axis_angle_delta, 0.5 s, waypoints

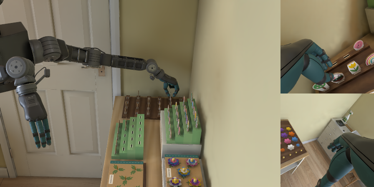R 611 69 463, 0 0 -100, 100 0 0, 96, tips 15 -12 123, 21 106 124, 4 106 125, -13 107 122. L 116 931 93, 7 10 -99, -52 -85 -12, 16, tips 15 -32 124, 24 -62 125, 7 -63 126, -10 -40 66. Base. Camera 1518 -62 1151, -74 41 -53, 48 88 1

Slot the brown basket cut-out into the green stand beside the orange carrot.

right position: 0.0 0.0 0.0
left position: 0.0 -0.1 -1.7; rotation: 0.70 0.61 0.37 0.2; gripper: 1.6; thumb: 0.0 0.0 0.0; index: 0.0 -0.1 0.0; middle: 0.0 0.0 0.0; ring: 0.0 0.0 0.0
base: 0.0 0.0 0.0
